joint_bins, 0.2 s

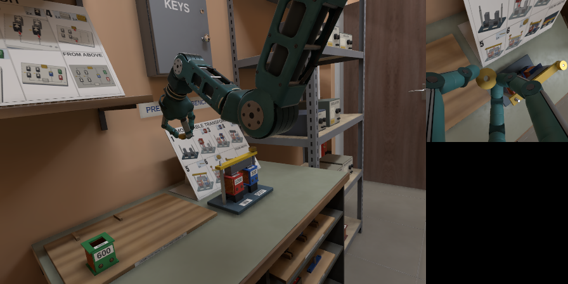R joints 11 22 103 4 -74 129, 594 -160 1086, 26 -50 -83, -89 -46 0, 16, tips 0 -36 152, 6 3 153, -5 3 153. Torso joints 829. Base. Camera 34 383 1203, 63 -75 -20, -78 -62 -11

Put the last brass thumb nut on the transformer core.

129 125 135 129 125 128 35 128 128 128 128 128 128 128 128 128 128 104 128 128
